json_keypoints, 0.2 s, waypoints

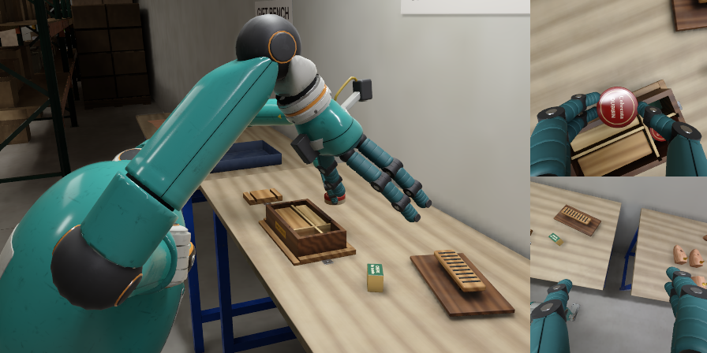R 351 -492 360, 57 1 -82, 22 -97 14, 126, tips 0 -75 146, 12 74 147, -12 74 147. L 584 134 119, 28 -13 -95, -43 -90 -1, 48, tips 0 32 145, 12 -33 147, -12 -33 147. Base. Camera 38 -1058 594, 27 91 -31, 95 -30 -4
{"right": {"points": [282.2, -493.6, 457.8, 334.9, -421.5, 349.4, 367.3, -562.5, 369.8], "thumb": [0.0, -74.9, 145.6], "index": [11.5, 73.6, 146.7], "middle": [-11.5, 73.6, 146.7]}, "left": {"points": [550.3, 149.7, 232.8, 570.0, 103.8, 118.6, 598.9, 165.1, 119.0], "thumb": [0.0, 32.2, 145.1], "index": [11.5, -32.5, 146.5], "middle": [-11.5, -32.9, 146.6]}, "base": [0.0, 0.0, 0.000]}

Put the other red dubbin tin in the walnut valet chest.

{"right": {"points": [282.2, -493.6, 458.1, 335.1, -421.5, 349.8, 367.4, -562.5, 370.1]}, "left": {"points": [511.8, 129.2, 232.8, 529.3, 87.2, 118.6, 558.1, 132.0, 119.0], "thumb": [0.0, 12.4, 139.6], "index": [11.5, -15.9, 142.7], "middle": [-11.5, -16.1, 143.3]}, "base": [0.0, -0.2, 0.000]}
